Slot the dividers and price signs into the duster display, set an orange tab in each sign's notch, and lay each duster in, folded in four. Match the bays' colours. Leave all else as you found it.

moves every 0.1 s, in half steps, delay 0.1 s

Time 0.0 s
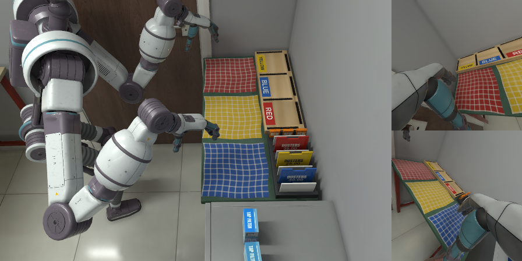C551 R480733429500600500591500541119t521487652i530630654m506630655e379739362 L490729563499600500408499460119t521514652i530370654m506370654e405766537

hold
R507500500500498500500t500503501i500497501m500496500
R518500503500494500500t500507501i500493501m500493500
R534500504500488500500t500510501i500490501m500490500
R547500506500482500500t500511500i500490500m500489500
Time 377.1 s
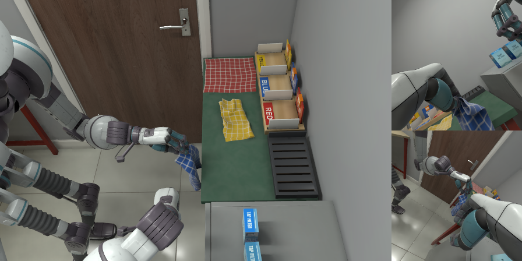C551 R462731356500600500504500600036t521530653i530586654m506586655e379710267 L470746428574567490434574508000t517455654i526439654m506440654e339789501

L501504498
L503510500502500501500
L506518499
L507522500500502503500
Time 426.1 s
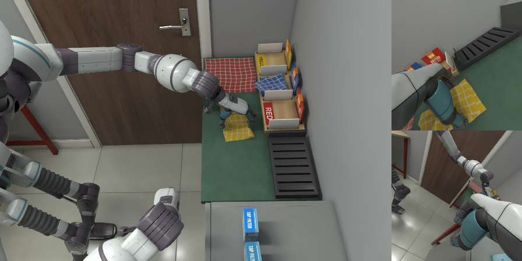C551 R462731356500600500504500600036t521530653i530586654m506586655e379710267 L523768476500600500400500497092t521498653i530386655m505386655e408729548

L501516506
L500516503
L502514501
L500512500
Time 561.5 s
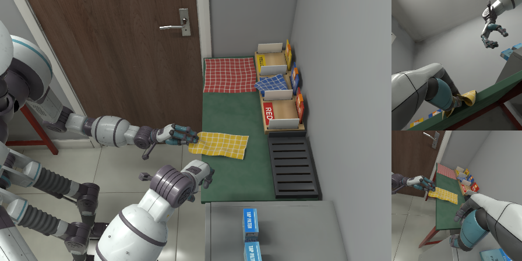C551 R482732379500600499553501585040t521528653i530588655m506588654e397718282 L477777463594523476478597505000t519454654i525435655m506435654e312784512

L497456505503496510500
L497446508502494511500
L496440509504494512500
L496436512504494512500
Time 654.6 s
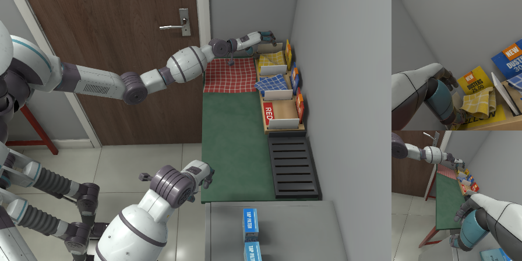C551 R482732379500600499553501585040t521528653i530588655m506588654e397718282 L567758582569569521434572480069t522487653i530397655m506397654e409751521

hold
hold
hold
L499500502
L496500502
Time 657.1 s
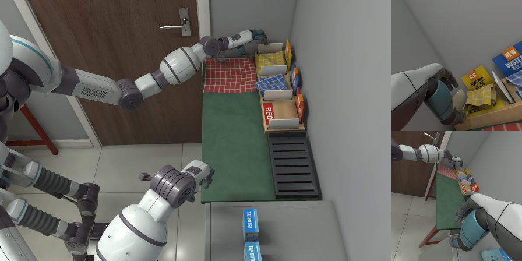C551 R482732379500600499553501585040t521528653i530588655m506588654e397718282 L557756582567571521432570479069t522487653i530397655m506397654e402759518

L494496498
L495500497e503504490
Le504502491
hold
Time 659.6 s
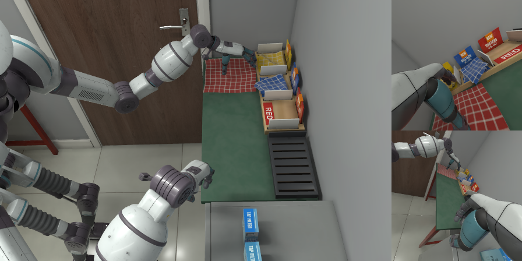C551 R482732379500600499553501585040t521528653i530588655m506588654e397718282 L531759552523597503403523495119t521514652i530370654m506370654e397762518

L472518463497508518500
L474518464497506518500e501504491
L476522468498506516500
L479526471500506514500
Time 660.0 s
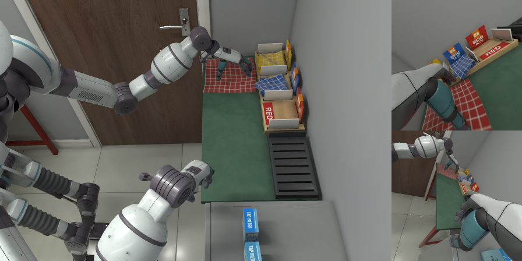C551 R482732379500600499553501585040t521528653i530588655m506588654e397718282 L524764544510599501401510499119t521514652i530370654m506370654e397763518

L485528477499506512500
L488528482497504510500
L491524489500502507500
L495518494499502504500
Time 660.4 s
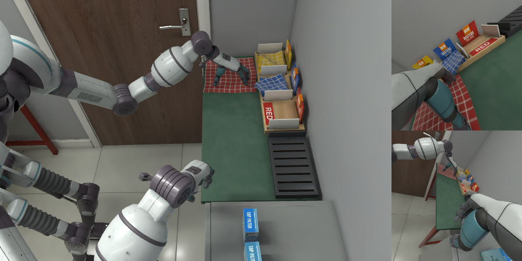C551 R482731379500600499553501585040t521528653i530588655m506588654e397718282 L521770539502600500400502503119t521514652i530370654m506370654e396765517

L497510498
hold
hold
hold
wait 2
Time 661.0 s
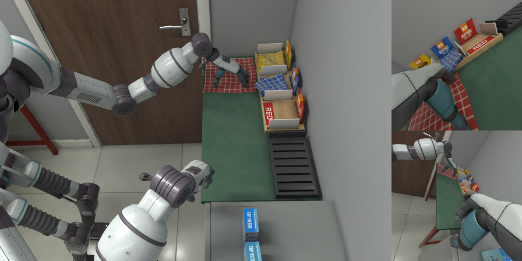C551 R482732379500600499553501585040t521528653i530588655m506588654e397718282 L520771539501600500400501504119t521514652i530370654m506370654e395765517

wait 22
L500506500501500498500
L500512500
L500516500500500497500
L500514500
L500510500
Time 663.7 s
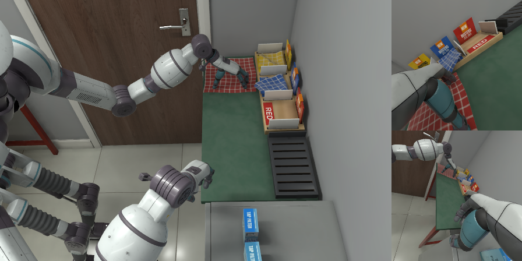C551 R482731379500600499553501585040t521528653i530588655m506588654e397718282 L520773539502600500400502504119t521514652i530370654m506370654e394766516

L500506500
hold
hold
L499504502500500497500
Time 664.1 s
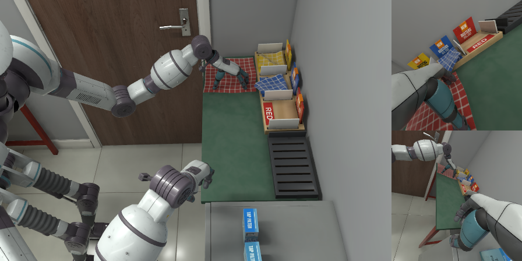C551 R482731379500600499553501585040t521528653i530588655m506588654e397718282 L520774539502600500400502504119t521514652i530370654m506370654e394766516

hold
hold
L498506499
hold
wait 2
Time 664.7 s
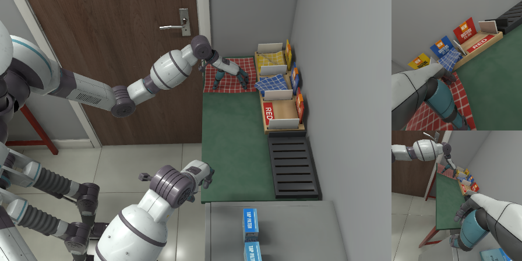C551 R482731379500600499553501585040t521528653i530588655m506588654e397718282 L520774539503600500400503504119t521513652i530370654m506370654e393766516

hold
L500506500500500500500
hold
L500504500502500501500
L500504500500500503500t501501500
hold
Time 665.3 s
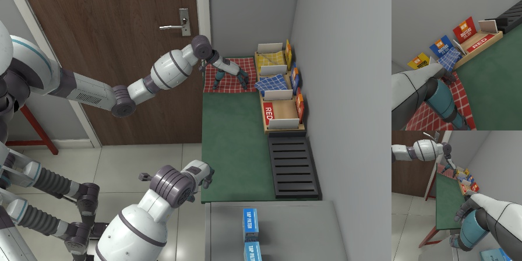C551 R482732379500600499553501585040t521528653i530588655m506588654e397718282 L520774539502600500400502504119t521513652i530370654m506370654e394766516

L500504500
L500504497
L499504492
L499504484
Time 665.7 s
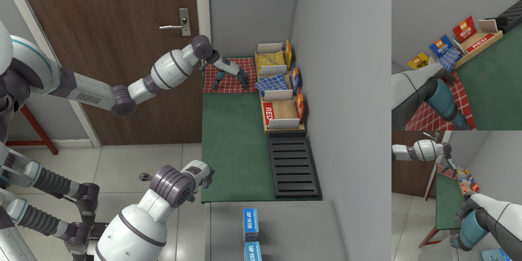C551 R482731379500600499553501585040t521528653i530588655m506588654e397718282 L520774539501600500400501504119t522514652i530370654m506370654e394766516

L499504477
L498504472
L497506466
L497506459t502499500
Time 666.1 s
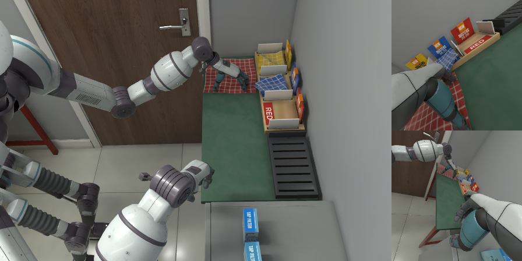C551 R482731379500600499553501585040t521528653i530588655m506588654e397718282 L520774535501600500400501504119t520515651i530370654m505369654e394767515

L496504453
L496504450m502501501
L496504450t500499501
L498504464m502502501
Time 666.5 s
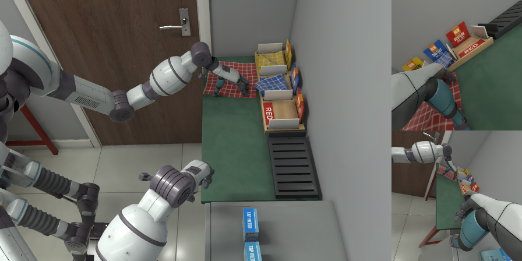C551 R482731379500600499553501585040t521528653i530588655m506588654e397718282 L519775526502600500400502503119t522514651i530370654m505369654e392769510

L500506483499502502500t499500500
L499506494
Lm502502500
hold
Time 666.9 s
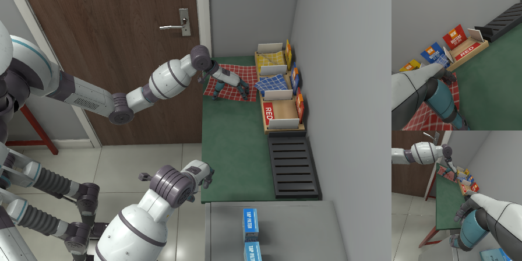C551 R482731379500600499553501585040t521528653i530588655m506588654e397718282 L519775522502600501400502503119t521514652i530370654m505369655e392770508

hold
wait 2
L499498502t501492502i499504501m501503500
L497496500498502506500t501489502i499508501m500506500
L495490504499502509500t500487502i500510501m499508500
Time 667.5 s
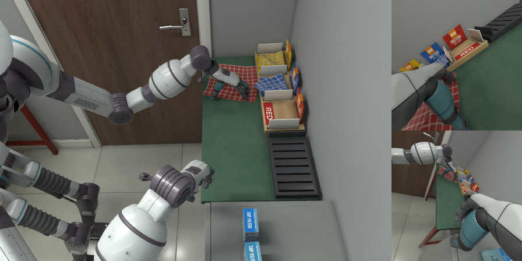C551 R482731379500600499553501584040t521528653i530588655m506588654e397718282 L519774521502600500400502504119t521513652i530371654m507370654e392770508

L495482507500500510500t500488500i500510500m499510500
L490480510500500510500t500496500i500510500m500511500
L485482511500500510500t500497500i500504500m500505501
L482486512500500507500t500498500i500503500m500505500
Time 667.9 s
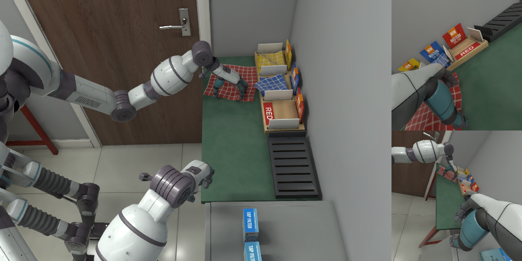C551 R482731379500600499553501584040t521528653i530588655m506588654e397718282 L517771523495600500400495504094t522498653i530385655m506381654e395767510

L479488512500500507500t500495500i500502500m500501500
L475492514500500507500t500486501i500508501m500504500
L475494514500500507500t499500500i500501500m500502500
L475496514501500506500t500504500m500502500
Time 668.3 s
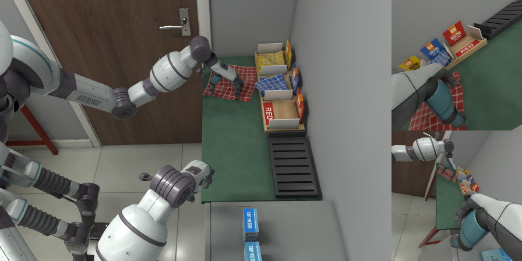C551 R482731379500600499553501585040t521528653i530588655m506588654e397718282 L512769525490600500401490504085t522493654i530389655m506385654e395767513

L475496514501500506500t500507499i500496499m500501500
L475500511499500504500
L477504508499500504500
L480510508
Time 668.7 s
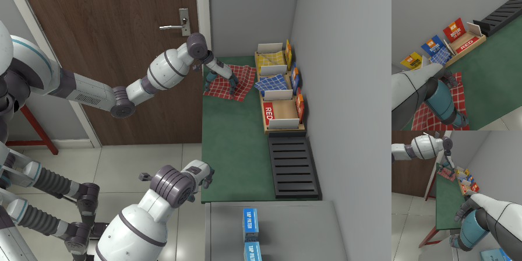C551 R482731379500600499553501585040t521528653i530588655m506588654e397718282 L507768528487599500401487504088t521496653i530388654m506387655e393767516

L485512507
L489512505
L493510503
hold
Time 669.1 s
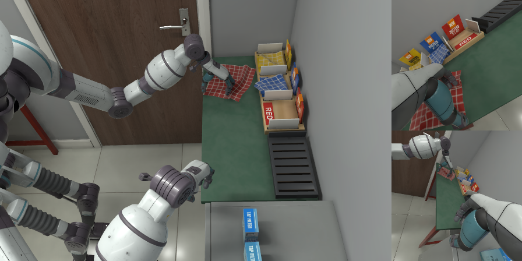C551 R482732379500600499553501585040t521528653i530588655m506588654e397718282 L503770530486599500401486504088t521496653i530388654m506387655e390769516

hold
L500500500
hold
hold
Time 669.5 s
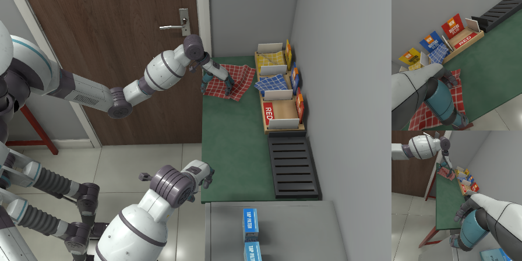C551 R482731379500600499553501585040t521528653i530588655m506588654e397718282 L503771530485599500401485504088t521496653i530388654m506387655e389769516

L500504500
L500506500
L500506500
hold
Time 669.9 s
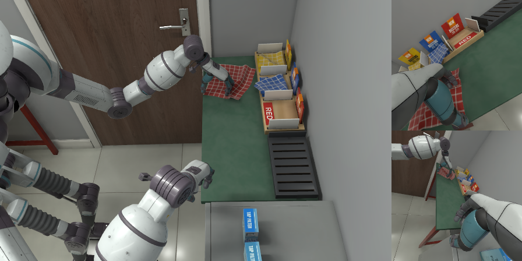C551 R482731379500600499553501585040t521528653i530588655m506588654e397718282 L503771530486599500401486504088t521496653i530388654m506387655e389769516

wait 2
Li500500501
L500504500
hold
L500506500500500503500
hold
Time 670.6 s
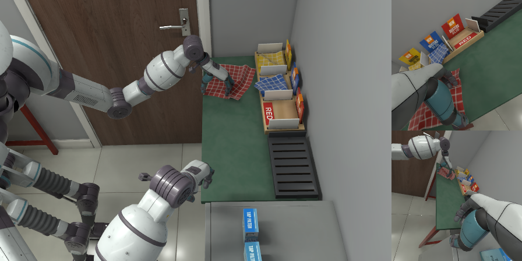C551 R482731379500600499553501585040t521528653i530588655m506588654e397718282 L503771530486599500401486504088t521496653i530388655m506388655e388769516

hold
L498506499i501500499
L499504494
L498504489
L498504482
L499504474
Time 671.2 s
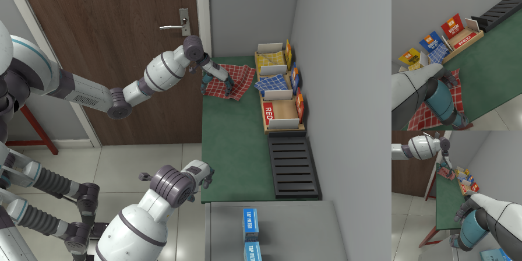C551 R482732379500600499553501585040t521528653i530588655m506588654e397718282 L503772529486599500401486504088t521496653i530388654m506388655e389769516

L499504467
L498504462
L498504454
L498504452i500500501
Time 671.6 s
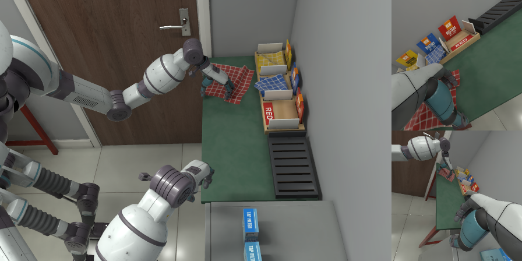C551 R482731379500600499553501585040t521528653i530588655m506588654e397718282 L502772523486599500401486504088t521496653i530388654m506388655e388771513

L497504449
L495504445499502502500
L495504445
L497504449
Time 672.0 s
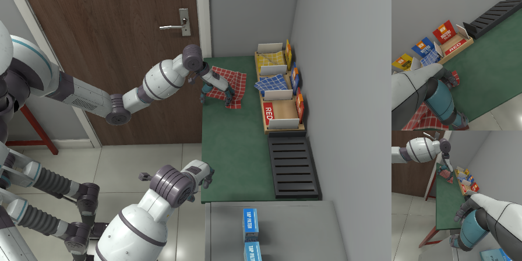C551 R482731379500600499553501585040t521528653i530588655m506588654e397718282 L502772512486599501401486504088t521496653i530388655m505388654e388772509

L499504450
L498504457
L497504466
L498502479i500500499m501499500
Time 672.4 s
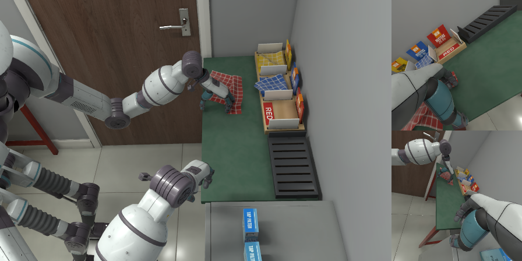C551 R482731379500600499553501585040t521528653i530588655m506588654e397718282 L501772503486599501401486504088t521496653i530388655m505388654e388774504

L498502489
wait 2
L501502498
R500500503t500498500i500502500m500503500 L501500498
R501502508502498501500t500494500i500506500m500506500 L501492498498502499500
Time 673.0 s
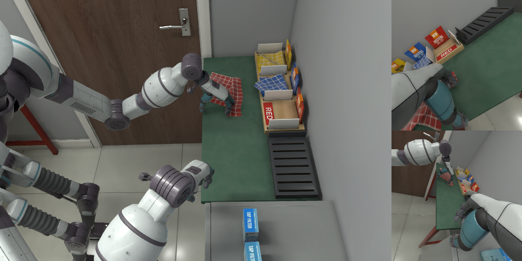C551 R482731379500600499553501585040t521528653i530588655m506588654e397718282 L501772500485599501401485504088t521496653i530388654m506388654e388774503

R502504518502494501500t500491500i500509500m500509500 L500480500498506499500i501500501
R504504530500492500500t500489500i500511500m500510500 L499466502500508497500
R505504541500492500500t500489500i500511500m500511500 L500458503501512496500
R505506548500490500500t500489500i500511500m500511500 L505460503500516497500
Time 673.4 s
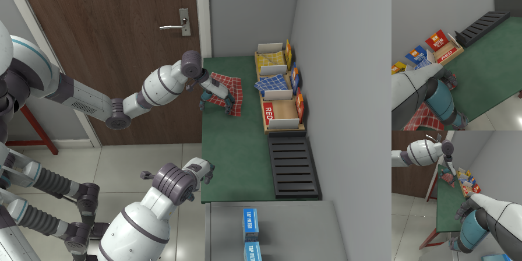C551 R483732383500600500550500586058t521519653i530597655m506597654e399719284 L501768500487599501401487508088t521496653i530388655m506387654e390773504

R505506552501488498500t500489500i500511500m500511500 L509466504500520497500i499500500
R505508555500488500500t500491500m500508500 L515480506498524499500
R504510557500488500500 L517494507498528499500
R507510556498488499500 L520498509498530499500
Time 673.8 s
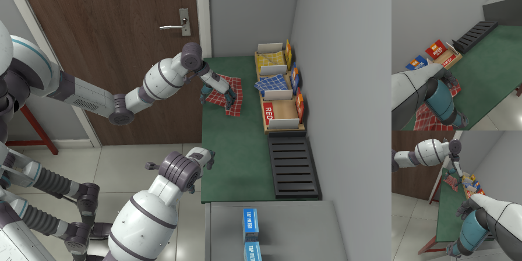C551 R484733394500600500543500590084t521506653i530611655m506610654e406721292 L503761501489599502403489522088t521496653i530388655m506387654e394770507

R505510555497490500500 L520498509500528500500
R504510557497490500500 L519496508500528500500
R505510555497490500500 L519498508498528499500
R505512555497492500500 L519500508497528500500
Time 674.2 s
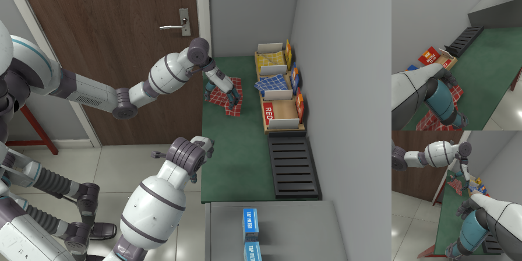C551 R485736406499600498536502593088t521503653i530612655m506612654e413723301 L507760502490599505410489543088t521496653i529388655m506387654e398765512

R505512555497492500500 L519498508499530502500e526478509
R505512555497490500500 L520498507500530500500e526476509
R505512555497490500500 L520498507500528500500
R505510555497490500500 L520498509500528500500
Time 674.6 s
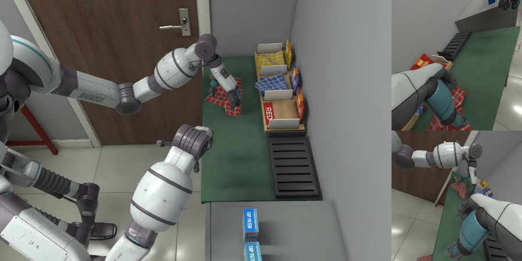C551 R486738418499600496529504596088t521503653i530612655m506612654e419723311 L511760504491599506422489562088t521496653i529388655m506387654e403760515

R504512557497490500500 L519498511498528499500
R507510556497492500500e526496543 L517500507500528500500
R505512555497492500500e524494542 L517502507500528500500
R503514554498492499500 L515504506500528500500
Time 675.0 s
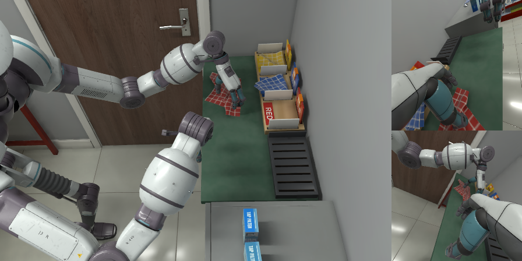C551 R487741430498600493522507597088t521503653i530612655m506612654e425723321 L515760506493599508437489577088t521496653i529388655m506387654e408754518

R505514555498492499500 L515504506500528500500
R505512555497494500500 L514506505502528501500
R505512555497494500500 L513506506502528501500
R503514554498492499500 L513508506500530500500
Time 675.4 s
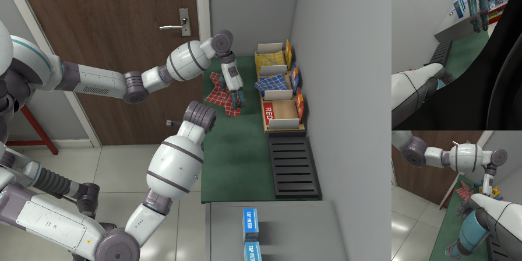C551 R488744442498600491517509598088t521503653i530612655m506612654e430723331 L519760508494599510455489588088t521496653i529388655m506387654e413748520

R503516554498492499500 L514508505500530500500
R503514554497494500500 L514506505502528501500e521466512
R505514555497494500500 L513506506503528500500e519462521
R505514555498492499500 L514506508501528498500e520464514
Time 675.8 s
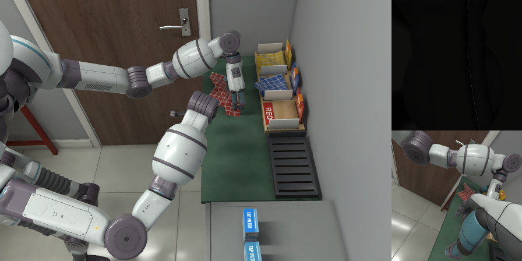C551 R489747453498599489511511599088t521503653i530612655m506612654e433722342 L521762509496599511475488596088t522496653i529388655m506387654e418742521

R503514554498492499500 L513508506500528500500
R502512548498494499500 L511506505502526501500
R503510541498494499500 L510504503502522501500
R502508531 L508504503500516500500
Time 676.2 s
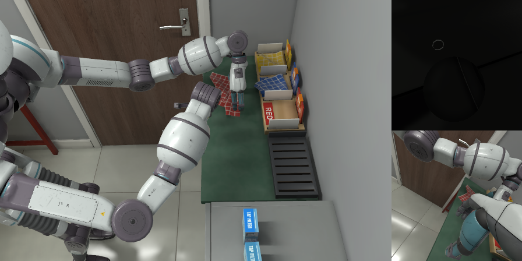C551 R490750465499599487506513599088t521503653i530612655m506612654e436721353 L524764510499599513496487599088t521496653i529388655m506387654e422734523

R501506520500498500500 L506502502500510500500
R500502510
hold
R500500500
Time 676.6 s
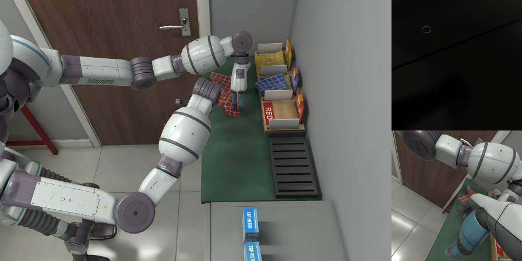C551 R490751469499599487504513599088t521503653i530612655m506612654e437721358 L526764511500599513504487599088t521496653i529388655m506387654e425731522

hold
hold
Re491524516
Re480550535
Re472560546
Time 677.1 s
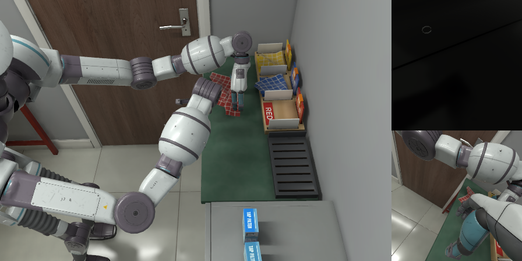C551 R490751469499599487504513599088t521503653i530612655m506612654e436723359 L526764511500599513504487599088t521496653i529388655m506387654e425732522

Re471556551
Re471554555
Re468550558
Re469544561
